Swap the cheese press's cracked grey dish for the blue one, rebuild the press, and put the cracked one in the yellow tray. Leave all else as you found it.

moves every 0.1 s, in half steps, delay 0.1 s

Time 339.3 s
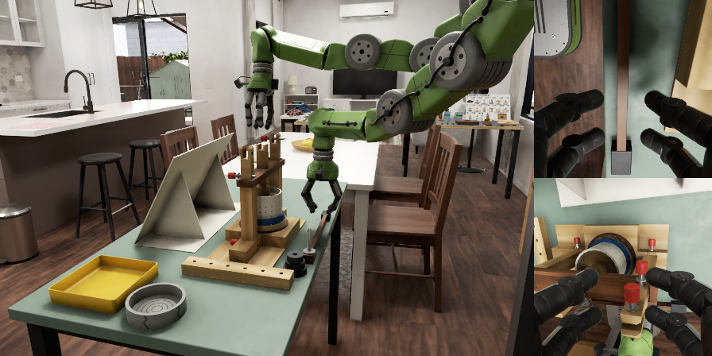C516 R494543552491597476534526591038t518473647i518527646m482527647r482473647e570492536 L541604532500600500405500530035t519526647i518475646m482475646r482525647e576526464

R501500496t500503500i500499501m500498500r500503500 L501500496t500498500i500501501m500501501r500497500
R502512494t500503499i500498500m500497499r500504499 L502516494t500495500i500505500m500504501r500495500
R504524495t500511497i500485496m500484496r500516495 L503536493500498500500
R503530497t500502500i500497500m500498500r500502500 L500542494t500494498i500510497m500509497r500491497
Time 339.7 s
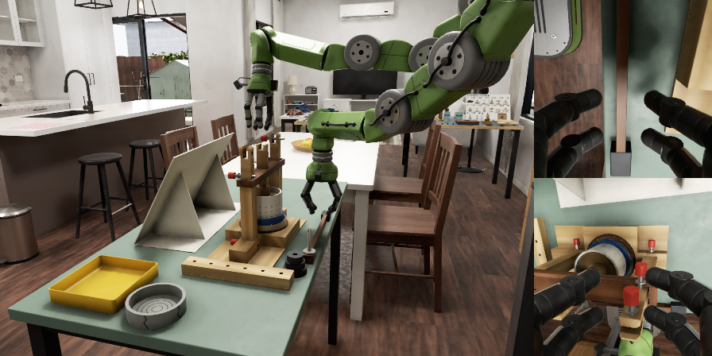C516 R494545552491597476534526591033t518476646i518525646m482524646r482477646e570494535 L541607531500600500404500530029t519522647i518477647m482477647r482523647e575525465

R501530498t500507498i500490497m500490497r500510497 L500540496t500499500i500501500m500502500r500499500
R501528498t500496501i500505502m500505502r500494502 L501538496
R501522496m500505502 L501532496t500502501
R504514495 L501518496m500499500
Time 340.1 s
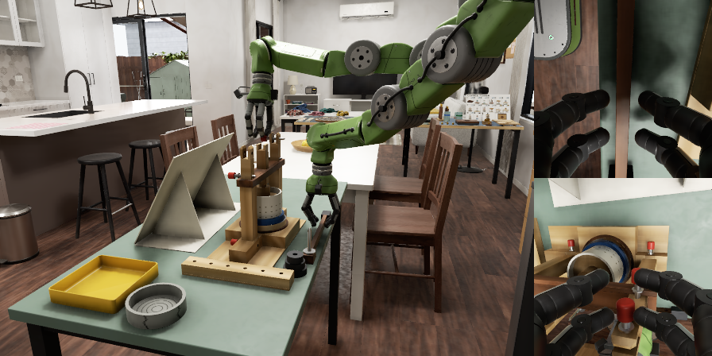C516 R494552552491597476534526591023t518480645i518519645m482518645r482482645e570497535 L541616531501600499404501529025t519520646i518480646m482480647r482520646e573522469

hold
hold
hold
hold
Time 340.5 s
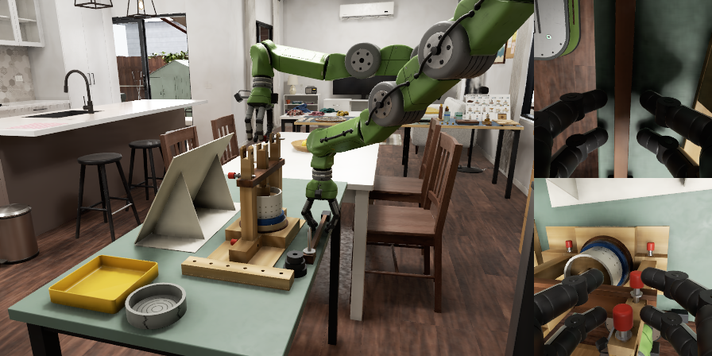C516 R494553552491597476534526591030t518477646i518523647m482523647r482477646e570498535 L541618531500600500404500529026t519521647i518479647m482479647r482521647e573522469

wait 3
L501496496
hold
hold
Rm500494500r500508500
Rm500491500
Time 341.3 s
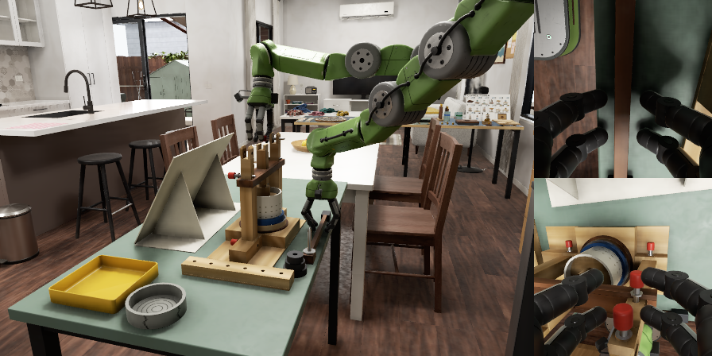C516 R494553552491597476534526591030t518477646i518523647m482522647r482479646e570498535 L540618531500600500404500529026t519521647i518479647m482479647r482521647e573522469

Rm500490499r500509500 L501498496
Rm500490498r500510498
Rm500489498r500510498
Rm500489497r500511497
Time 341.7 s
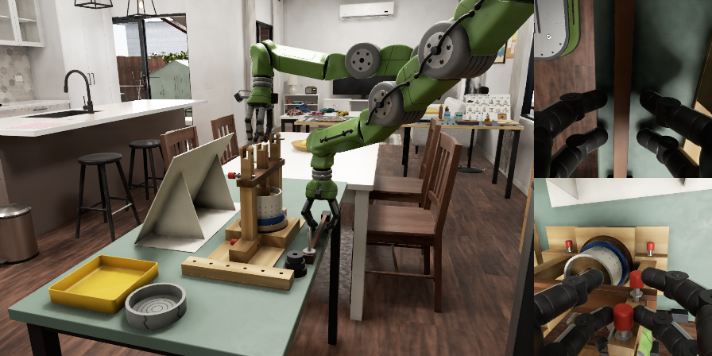C516 R494553552491597476534526591030t518477646i518523647m482515647r482486647e570498535 L540618531500600500404500529026t519521647i518479647m482479647r482521647e573522469

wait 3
Lt500495500i500505500m500505500r500495500
hold
Lt500495500i500505500m500505500r500495500
Lt500495500i500505500m500505500r500495500
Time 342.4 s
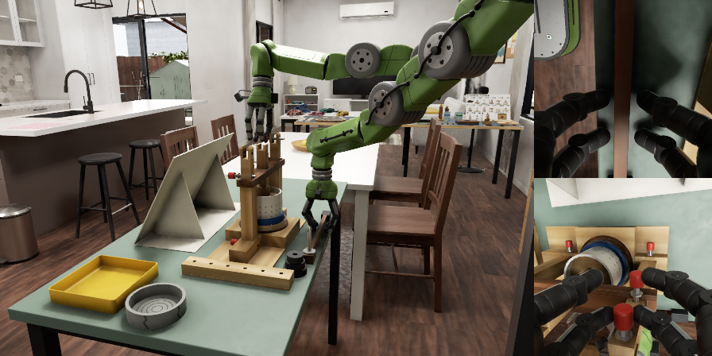C516 R494553552491597476534526591030t518477646i518523647m482514647r482486647e570498535 L540618531500600500404500529018t519517647i518483647m482483647r482517647e573522469

Lt500495500i500505500m500505500r500495500
Lt500495500i500505500m500505500r500495500
Lt500497500i500502500m500501500r500495500
Lt500495498i500508497m500508497r500493497
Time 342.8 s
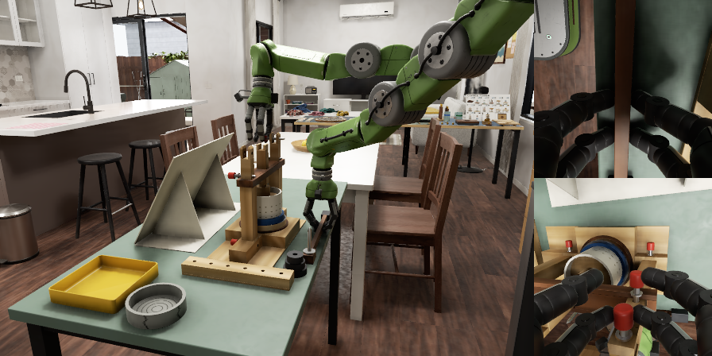C516 R494553552491597476534526591030t518477646i518523647m482514647r482486647e570498535 L540618531500600500404500529009t519512647i518486647m482486647r482512647e573522469

Lt500485493i500522489m500522489r500479489
Lt500477486i500534479m500534479r500468479
L501482496t500475485i500537477m500537477r500465477
L501456496i500536477
R496498499 L495432496502500501500
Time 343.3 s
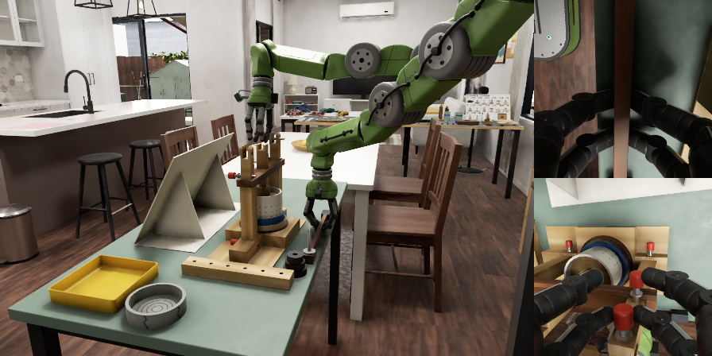C516 R494553552491597476534526591030t518477646i518523647m482514647r482486647e570498535 L540617531500600500404500529005t519510646i518488646m482488646r482510646e573523468

R484498502 L486410497503500503500
R476498508 L475398497503498503500
R473496509 L463392496505498504500
R473498509 L456388496507498505500e482490495
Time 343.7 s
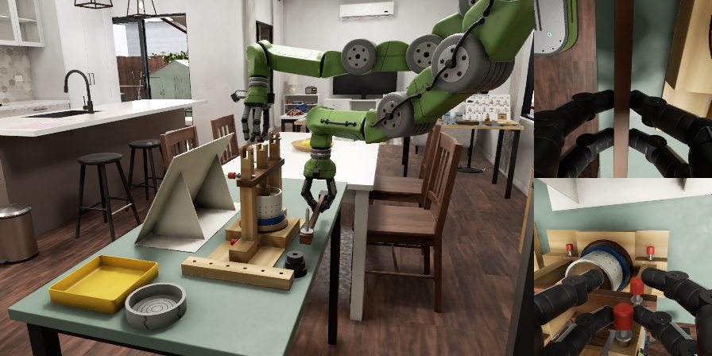C516 R490553554492597476534526591030t518477646i518523647m482514648r482486647e565493537 L536597530498600503404497528005t519510646i518488646m482488646r482510646e575527460

R474496507 L455388495507498505500e480482501
R483496504 L456388496505498504500e476472508
R494494500 L454384497507496505500e472464511
L456386496507496505500e469462514
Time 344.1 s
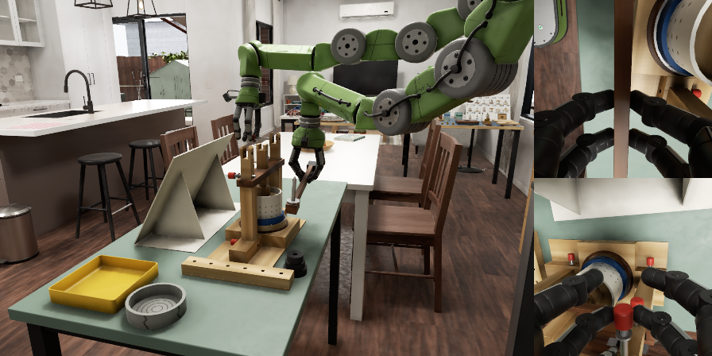C516 R484553556492597475534526591030t518477646i518523647m482514648r482486647e561487539 L526573530495599510404492526005t519510646i518488646m482488646r482510646e571523460

L455386495507498505500
L454390497
L449398500499502502500
L442416506492506499500
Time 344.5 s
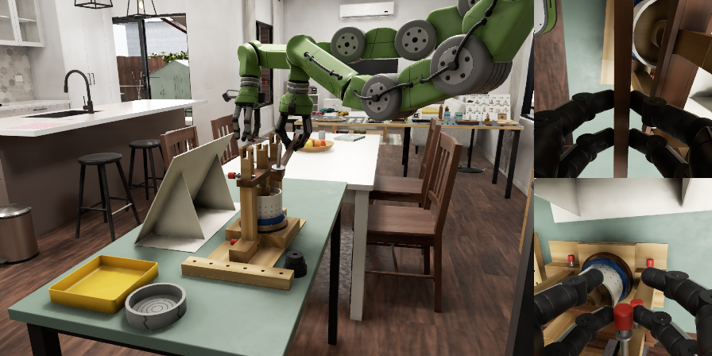C516 R484553556491597476534526591030t518477646i518523647m482514648r482486647e561487539 L516549530492599515404489524005t519510646i518488646m482489646r482510646e564512463

L433440513481512493500
R505498498 L439464513478514490500
L456490509484510492500
L480506503491506496500
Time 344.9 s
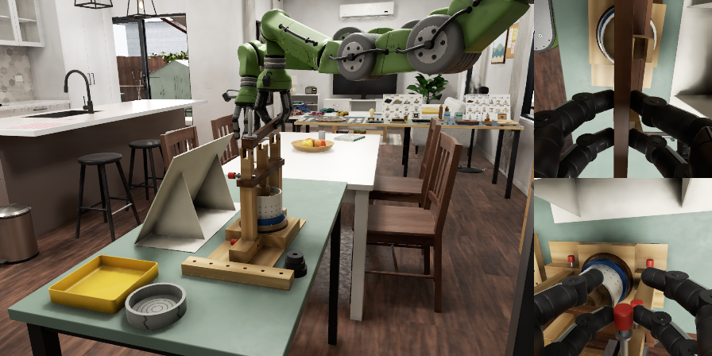C516 R484553556491597476534526591030t518477646i518523647m482514648r482486647e561487539 L502539533499600503406498533005t519510646i518488646m482489646r482510646e551490473

L495502496
hold
L505496493499500502500
hold
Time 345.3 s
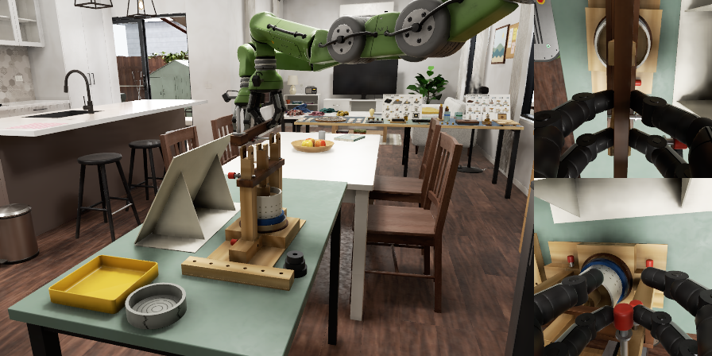C516 R484553556491597476534526591030t518477646i518523647m482514648r482486647e561488539 L501540533500600500406500535005t519510646i518488646m482489646r482510646e550488474

hold
hold
hold
R507496494 L505498493
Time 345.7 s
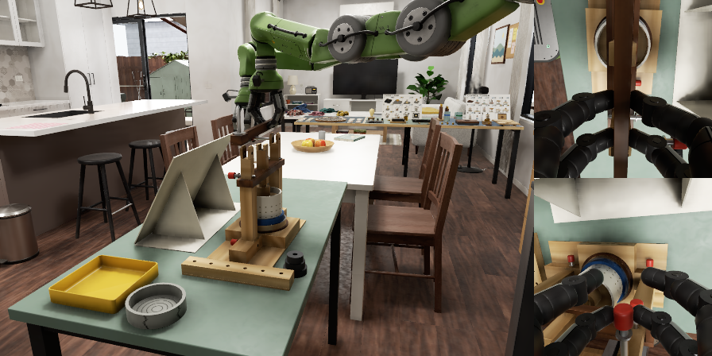C516 R484553556491597476534526591030t518477646i518523647m482514648r482486647e561487539 L500540533500600500406500535005t519510646i518488646m482488646r482510646e550488474

R509496493
hold
R506496496
Lr500467479
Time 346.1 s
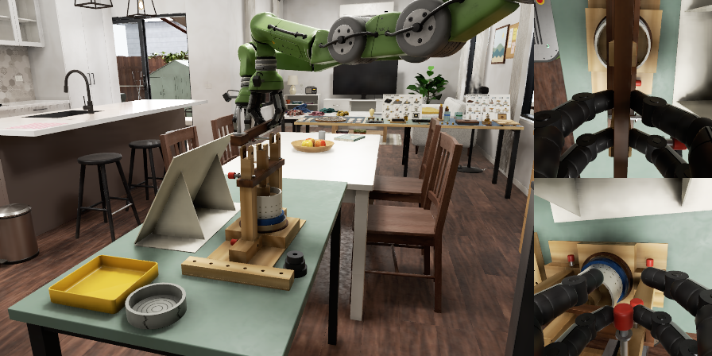C516 R485553556491597476533526591030t518477646i518523647m482514648r482486647e561488539 L501540533500600500406500535005t519510646i518488646m482488646r482510646e551488474

L504498495
L504504495496500500500
L506510496492500499500
L506516496
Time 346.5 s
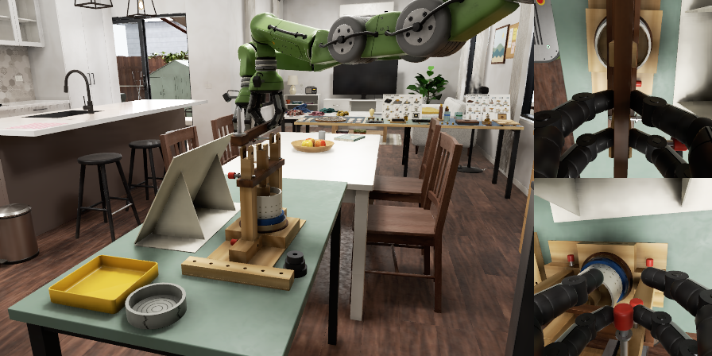C516 R484553556491597476534526591030t518477646i518523647m482514648r482486647e561488539 L501542533501600498406501535005t519510646i518488646m482489646r482510646e550486475

L507520494496500499500
L505522493
L503522493
L503524493499500502500
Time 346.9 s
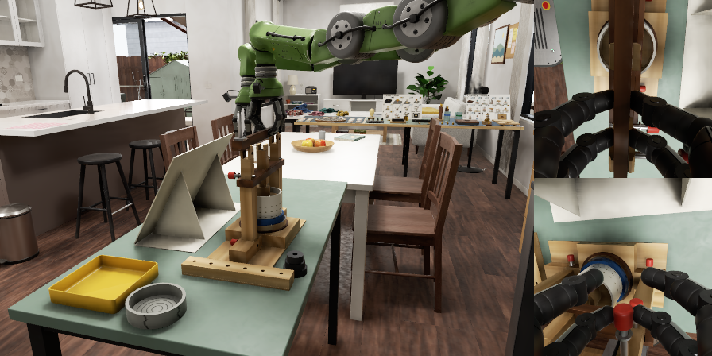C516 R485553556491597476534526591030t518477646i518523647m482514648r482486647e561488539 L501547533502600496406503535005t519510646i518488646m482489646r482510646e550486476

L505522493
L505516491
L504512489
L504506491
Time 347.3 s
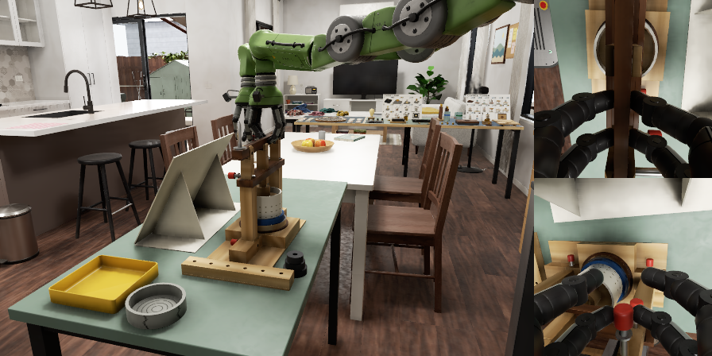C516 R484553556491597476534526591030t518477646i518523647m482514648r482486647e561488539 L501552533502600496406503535005t519510646i518488646m482489646r482510646e550489475

L503498493
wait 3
Lt500480489i500531482m500530483r500472484
Lt500492496i500513495m500512495r500489495
L505498493t500501500i500499500m500500501r500500501
L505496493t500501500m500499500r500501500
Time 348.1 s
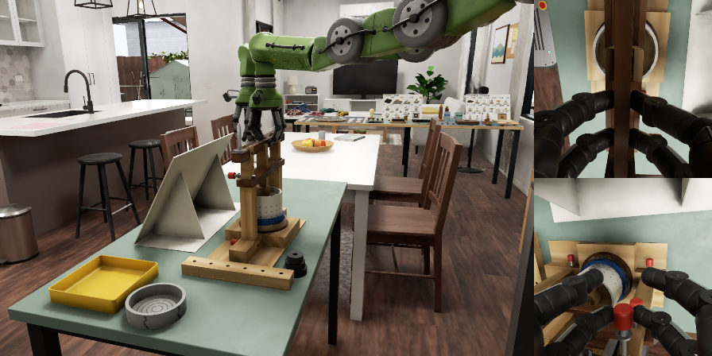C516 R485553556491597476534526591030t518477646i518523647m482514648r482486647e561488539 L501553533501600496406503535008t519511646i518487647m482487646r482511646e550488475

L505476493t500501500i500499500m500499500r500501500
R506498496 L505454491t500502499i500499499m500499499r500501499
R516496491 L509446478t500505499i500496499m500496499r500505499
R529496486 L516456459500498500500t500511500i500489500m500489500r500511500
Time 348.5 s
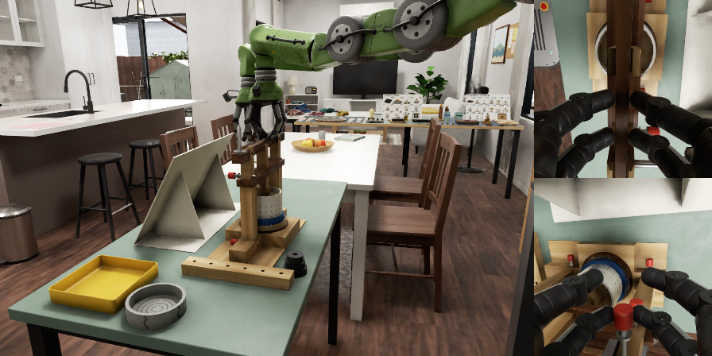C516 R485553556491597476534526591030t518477646i518523647m482514648r482486647e561488539 L501546532501600496406503535011t519513646i518486646m482486646r482513646e550488475

R534496483 L526478433503496499500t500515501i500485501m500485501r500516501
R532496483 L533498410503494499500t500517501i500482501m500482501r500518501
R532498483 L535514391503492499500t500518500i500482500m500482500r500519500
R531498486 L536524385503492499500t500514500i500486500m500486500r500515500e544544414
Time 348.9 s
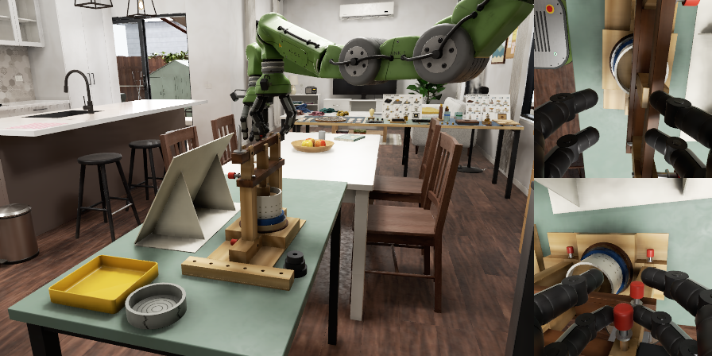C516 R492552553491597476534526591030t518477646i518523647m482514648r482486647e569496536 L507543514500600499405501531053t519535646i518466647m482466647r482533647e558503460

R519498490 L534546391501494498500e548534415
L528566399499496497500
R503500497 L518586415
L510600429
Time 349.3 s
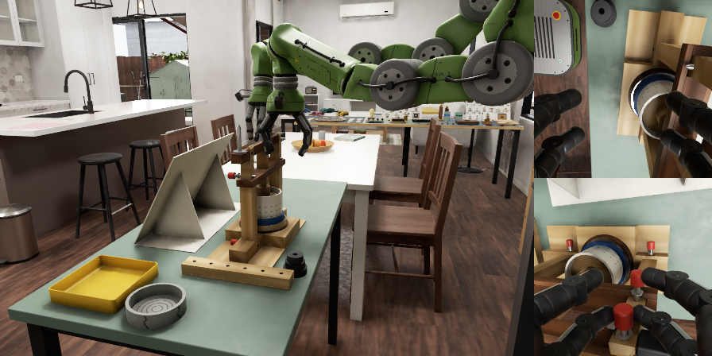C516 R494552552491597476534526591030t518477646i518523647m482514648r482486647e571497535 L513556493501600501404500528069t519543646i518458647m482458647r482542647e568514443

L509608437498502499500
L509608439
L508608441499504502500
L510606442
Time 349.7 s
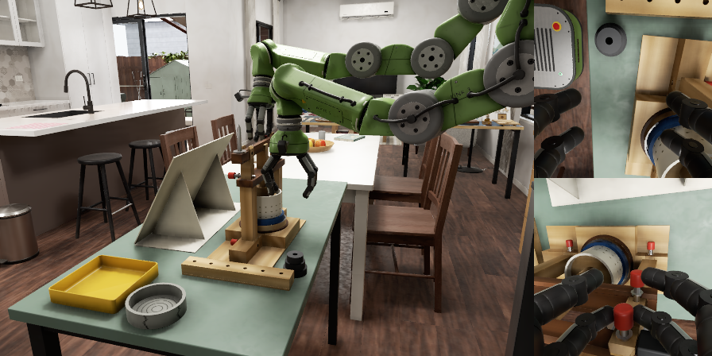C516 R494553552491597476534526591030t518477646i518523647m482514648r482486647e571497535 L514580480501600500404501530069t519543646i518457647m482458647r482542647e575528433

L509602443499502502500
L507596449499502502500
L504572461
L504546474
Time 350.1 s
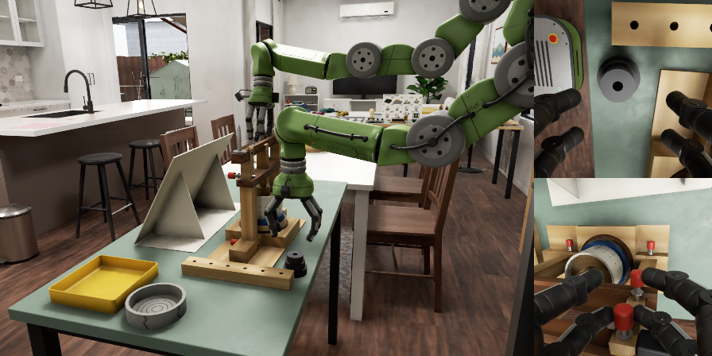C516 R494552552491597476534526591030t518477646i518523647m482514648r482486647e571497535 L515601470501600499405501531069t519543646i518457647m482458647r482542647e580535427

L504522484
hold
L503498499
L502498501500502500500
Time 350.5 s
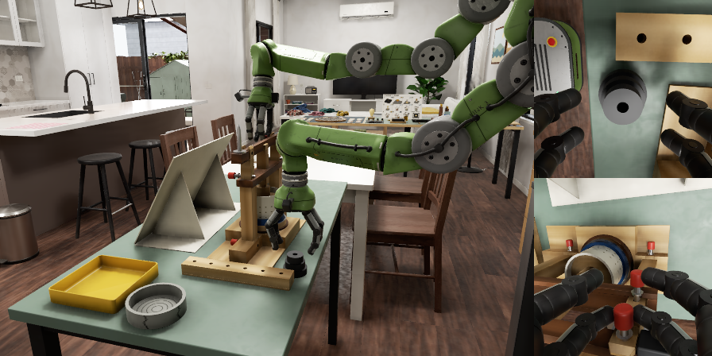C516 R494552552491597476534526591030t518477646i518523647m482514648r482486647e571497535 L516604468500600500405500531069t519543646i518457647m482458647r482542647e581536426

hold
L501498498
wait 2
R503498499
L500498500
R501498498
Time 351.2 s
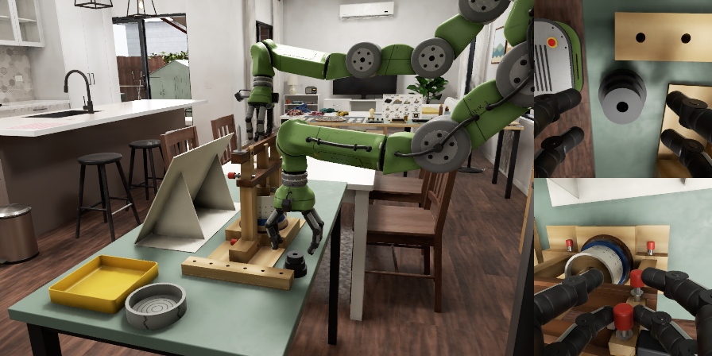C516 R494552552491597476534526591030t518477646i518523647m482514648r482486647e571497535 L516604468500600500405501532069t519543646i518457647m482458647r482542647e581536427

hold
hold
L503498499
Rm500494498r500506498 L503508499t500499500r500499500
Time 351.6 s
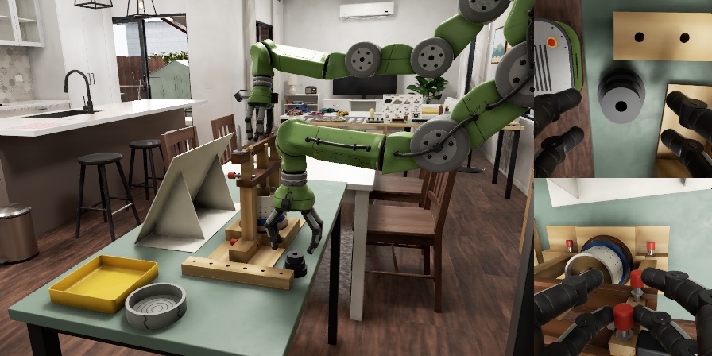C516 R494553552491597476534526591030t518477646i518523647m482514648r482486647e570497535 L515604468500600499405501532069t519543646i518457647m482458647r482542647e580536427

Rm500499500r500501500 L503532497t500493500i500510499m500510499r500490499
Rt500499500i500501500m500501500r500499500 L503548497t500498500i500501500m500501500r500498500
Rt500498500i500502500m500501500r500498500 L503550497t500494499i500507499m500507499r500493499
Rt500497500i500503500m500502500r500498500 L503546497t500501500i500499500m500498500r500502500
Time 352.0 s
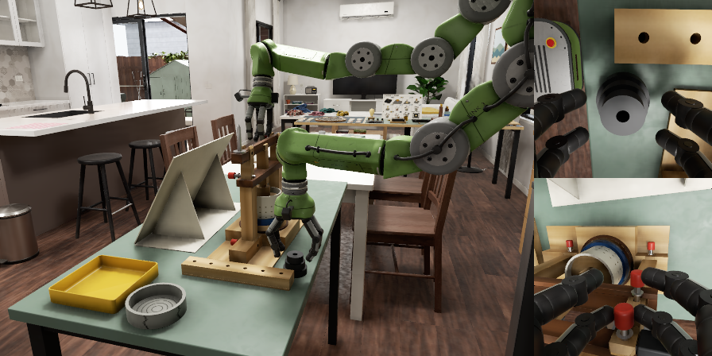C516 R494552552491597476534526591031t518477646i518523647m482516648r482485648e570497535 L516610468501600499405501532060t519539646i518462646m482463647r482537646e580537427

Rt500497500i500504500m500502500r500497500 L503542497t500501500i500499500m500499500
Rt500492500i500508500m500510499r500489499 L503530499r500503501
Rt500494500i500506500m500513499r500486499
Rt500497500i500502500m500511499r500489499
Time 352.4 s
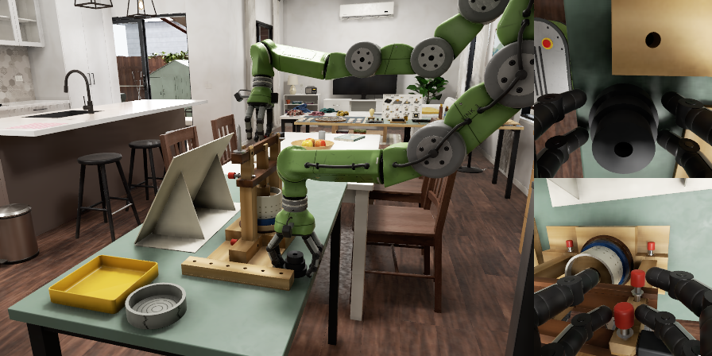C516 R494552552491597476534526591044t518470646i518530647m482522648r482478647e570497535 L516619468500600500405501532061t519539646i518462646m482462647r482538646e579539427

Rt500501501
hold
Rt500501500 L501502498500500500500t500495500i500505500m500505500r500495500
R503498499 Lt500490500i500511500m500511500r500489500
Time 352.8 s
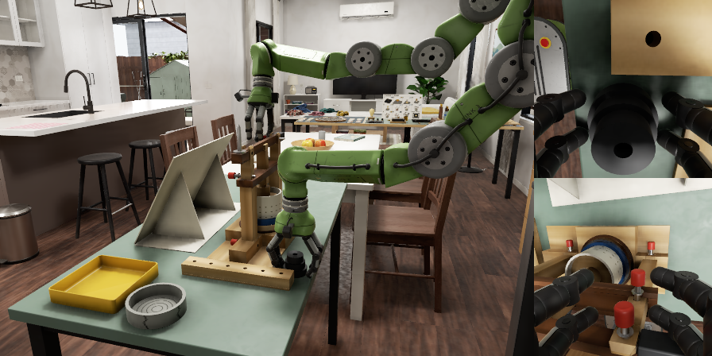C516 R494552552491597476534526591045t518469647i518530647m482530647r482470646e570497535 L516619468500600500405500532061t519539646i518462646m482462646r482538646e579539427

Lt500488500i500512500m500512500r500488500
Rr500501500 L503502497t500488500i500512500m500512500r500488500
Lt500499499i500503499m500503499r500497499
Lt500491497i500517495m500516495r500486496
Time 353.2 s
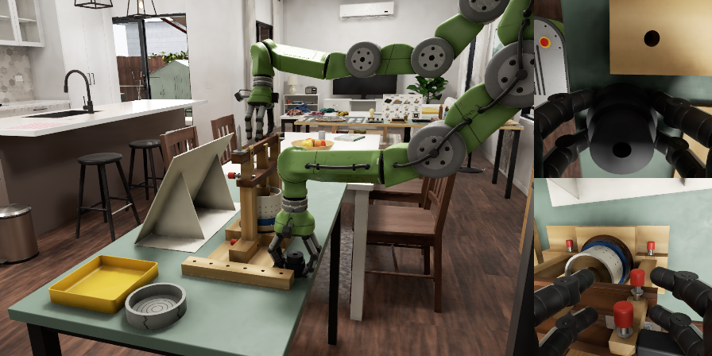C516 R494552552491597476534526591045t518470647i518530647m482530647r482470646e570497535 L516619468500600500405500531041t519528647i518470647m482471647r482528647e579539427

Lt500480492i500531488m500530488r500472488
Lt500474490i500537484m500536484r500464484
R503488499 L501486498m500535485
R503470499 L501458498
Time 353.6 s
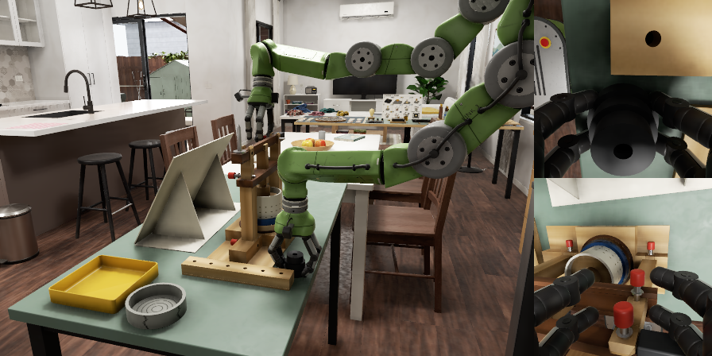C516 R494552552491597476534526591045t518470647i518530647m482530647r482470646e570497535 L516619468500600500405501532037t519527645i518473646m482474645r482526645e580539427

R507450498 L490424498
R518434503 L481398495502498501500
R532426510501498503500 L471384493502496501500
R549424519503496503500 L462380492501494498500
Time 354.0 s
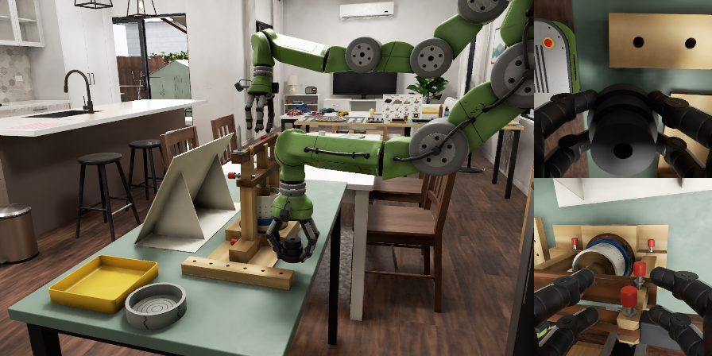C516 R496541553490597476533526591045t518470647i518530647m482530647r482470646e573492535 L513603467500600501405500531037t519526645i518473646m482474645r482526645e579535427

R562432524501496503500 L459380490501494498500
R575444522 L454380491501494498500
R580462516500500496500 L454380491501494498500
R574482509498504493500 L455378489500494500500
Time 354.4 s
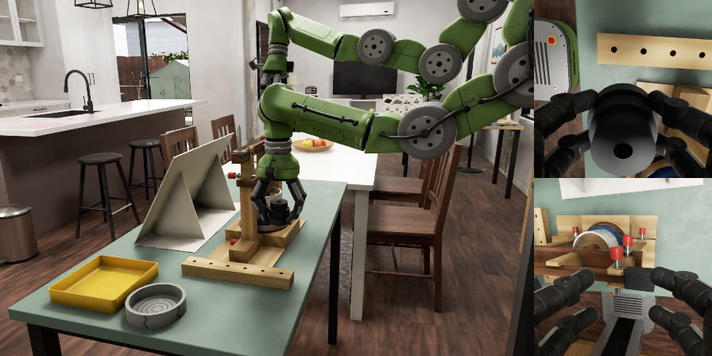C516 R510527558488597477531525592045t518470647i518530647m482530647r482470646e584488535 L504578465501600501404501526037t519526645i518473646m482474645r482526645e570526429

R555496502496504494500 L455378489500494500500
R528500500 L455378489501494498500
R509500499 L456378492503496499500e451404511
L455382494502496501500e456392509
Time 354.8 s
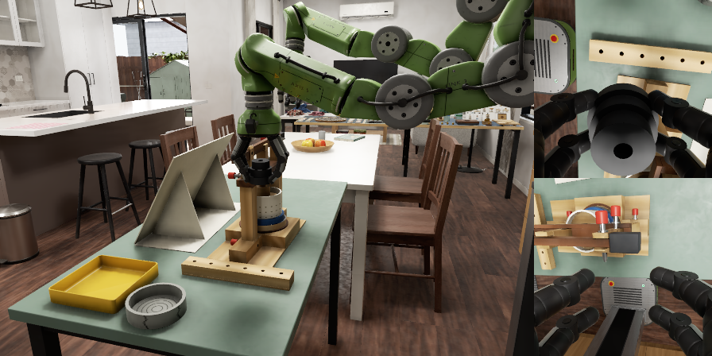C516 R519526559490597476534526591045t518470647i518530647m482530647r482470646e588487535 L494553463502600502403501522037t519526645i518473646m482474645r482526645e560509431

L460390508500498500500e458392514
L469404535497504501500e457406528
L479424565497512503500e460430542
L487446589499516504500e463452557
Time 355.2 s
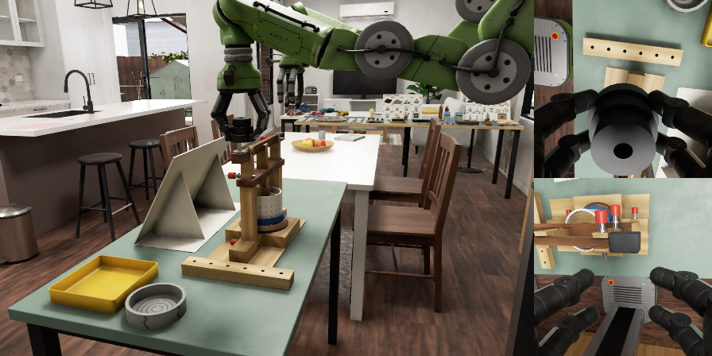C516 R518526559491597476534526591045t518470647i518530647m482530647r482470646e588487535 L485532468502600501403501524037t519526645i518473646m482474645r482526645e551490437

L494468588499516504500e470470557
L498488566499514504500e480484541
L501498537499508502500e489496524
L502498511e495500509
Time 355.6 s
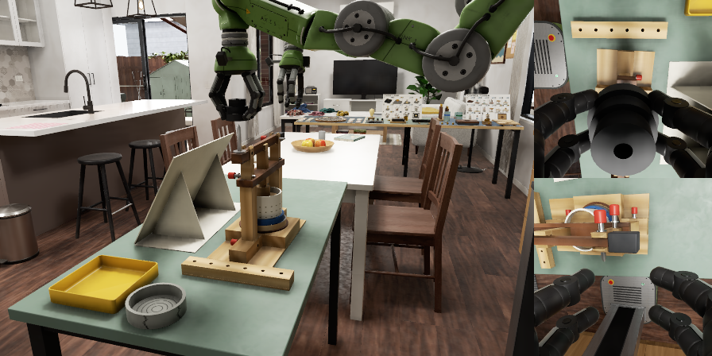C516 R518526559491597476534526590045t518470647i518530647m482530647r482470646e588487535 L483528485501600499406501534037t519526645i518473646m482474645r482526645e547485446

Le497502503
hold
hold
hold
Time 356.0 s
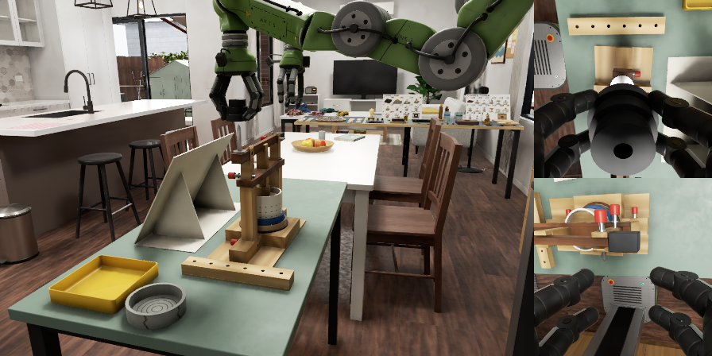C516 R519526559491597476534526591045t518470647i518530647m482530647r482470646e588487535 L483528485500600500406501535037t519526645i518473646m482474645r482526645e547486446

L503496499
hold
hold
R503498497
